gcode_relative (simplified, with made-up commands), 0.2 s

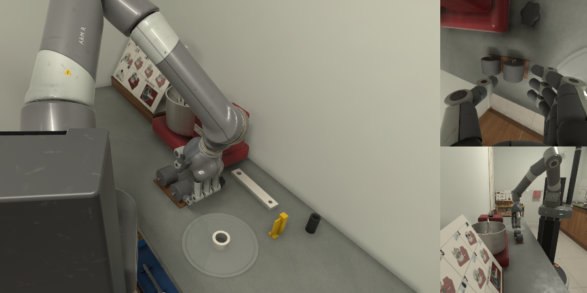R 324 -247 99, 37 21 -91, -79 -45 -42, 65, tips 0 -45 176, 30 43 178, 0 43 178, -30 43 178. Base. Camera -336 -137 691, 79 -23 -57, -20 -97 12

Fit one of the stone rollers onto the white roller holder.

G91 G1 X5.2 Y2.0 Z-13.2 A0.4 B0.0 C0.0 S66.0
